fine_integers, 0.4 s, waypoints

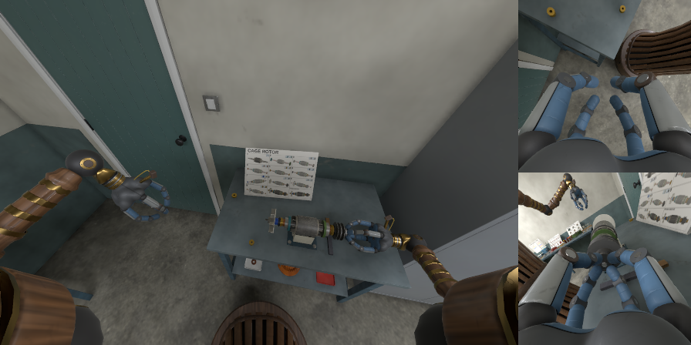R 470 -422 112, 18 98 0, 27 -5 -96, 18, tips 0 -19 176, 21 0 177, 0 18 176, -20 -1 177. L 494 398 286, 0 -42 -91, -48 -79 37, 37, tips 0 29 179, 29 0 179, 0 -28 179, -29 0 179. Base. Head 0 46. Camera 115 -1 896, 69 0 -72, 0 -100 0
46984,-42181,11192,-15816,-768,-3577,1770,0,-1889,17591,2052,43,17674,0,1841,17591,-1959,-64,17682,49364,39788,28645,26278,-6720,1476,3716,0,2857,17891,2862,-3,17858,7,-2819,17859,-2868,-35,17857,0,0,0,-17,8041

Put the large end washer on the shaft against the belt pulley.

46972,-42034,11168,-15816,-775,-3576,3830,0,-3144,17838,3064,-4,17824,9,3048,17838,-3055,39,17816,48974,35013,26018,26815,-7466,1253,3751,0,2872,17890,2865,-3,17864,7,-2850,17873,-2869,-34,17863,-2,24,2,-43,8067
